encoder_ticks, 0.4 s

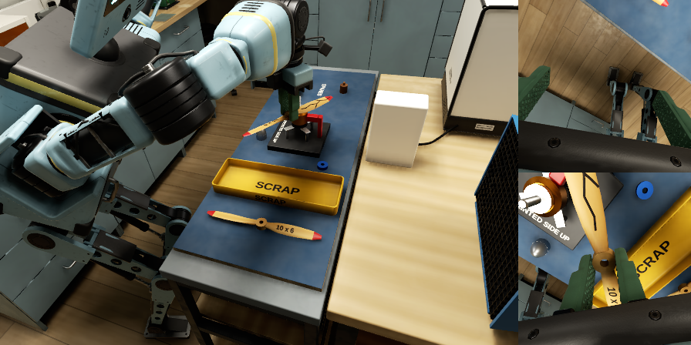R joints 153 18 -105 81 -62 90 28, 548 -80 151, 1 0 -100, 52 -86 1, 23. L joints 4 139 51 89 132 -99 35, 482 298 273, 0 0 -100, 0 -100 0, 110. Torso joints 315. Base. Camera 502 -753 577, -4 74 -67, 100 -2 -9
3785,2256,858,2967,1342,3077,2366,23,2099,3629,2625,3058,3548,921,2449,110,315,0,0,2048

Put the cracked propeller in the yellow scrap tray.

3801,2427,796,3171,1304,3010,2800,0,2100,3630,2626,3057,3548,920,2449,110,314,0,0,2048
